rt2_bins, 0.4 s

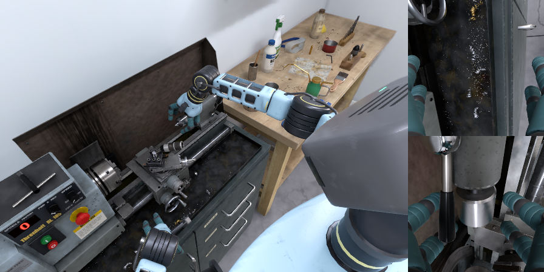R 670 19 231, 28 37 -88, -85 -34 -41, 59, tips 18 -40 132, 19 35 131, -19 36 131, -19 -30 131. L 351 214 101, 45 -5 -89, -87 -25 -42, 112, tips 19 66 131, 19 -66 131, -19 -66 131, -19 66 131. Camera 35 206 857, 62 -28 -73, -43 -90 -3

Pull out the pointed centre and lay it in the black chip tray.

0 128 128 128 128 128 128 149 128 131 128 128 124 128 128 124 128 128 132 128 132 112 130 153 78 105 0 128 128 128 128 128 128 128 128 128 128 128 128
